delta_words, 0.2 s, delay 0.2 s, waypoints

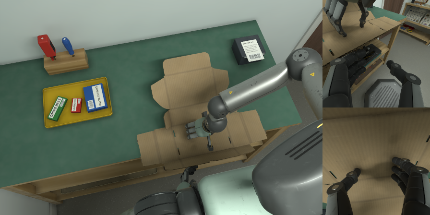R 169 1160 416, -11 97 22, -98 -6 -21, 74, tips 0 -47 145, 23 45 147, 0 45 147, -23 45 147. L 158 1164 221, 52 45 72, 81 -1 -58, 50, tips 0 34 145, 23 -32 147, 0 -33 146, -23 -33 147. Base. Camera 2004, 0 91 41, 100 0 0

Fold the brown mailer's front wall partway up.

R down 8 tipleft 1 open 1t500501500i500501501m500500500r500500500 L left 24 up 32 away 50 tipnear 10 cw 18 tipleft 10 close 1t500500499i500497500m500500500r500500500 B500500500
